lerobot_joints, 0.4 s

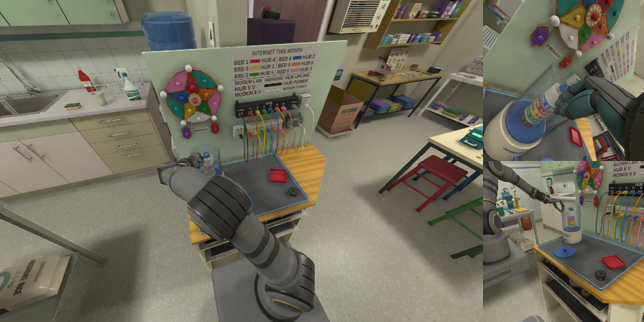R joints -54 31 -24 94 -61 51 110, 563 157 244, 31 -23 -92, 74 -55 39, 0, tips 13 33 105, 18 45 105, 4 45 105. Torso joints 569. Base. Head -18 44. Camera 18 134 765, 68 -22 -69, -31 -95 0
{"j1.pos": -53.7, "j2.pos": 31.4, "j3.pos": -24.3, "j4.pos": 94.5, "j5.pos": -60.6, "j6.pos": 51.1, "j7.pos": 109.5, "grip.pos": 0, "thumb_x.pos": 12.6, "thumb_y.pos": 33.4, "thumb_z.pos": 104.8, "index_x.pos": 18.4, "index_y.pos": 44.6, "index_z.pos": 104.9, "middle_x.pos": 3.7, "middle_y.pos": 45.4, "middle_z.pos": 104.9, "t1.pos": 569.0, "forward.pos": 0.0, "left.pos": 0.0, "turn_left.pos": 0.0, "pan.pos": -18.0, "tilt.pos": 44.0}

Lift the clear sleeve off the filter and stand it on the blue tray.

{"j1.pos": -52.8, "j2.pos": 24.1, "j3.pos": -23.3, "j4.pos": 88.2, "j5.pos": -56.7, "j6.pos": 58.2, "j7.pos": 96.5, "grip.pos": 0, "thumb_x.pos": 15.0, "thumb_y.pos": 53.5, "thumb_z.pos": 96.6, "index_x.pos": 17.0, "index_y.pos": 34.3, "index_z.pos": 100.8, "middle_x.pos": 3.9, "middle_y.pos": 40.2, "middle_z.pos": 101.9, "t1.pos": 569.2, "forward.pos": 0.0, "left.pos": 0.1, "turn_left.pos": 0.0, "pan.pos": -17.9, "tilt.pos": 44.0}
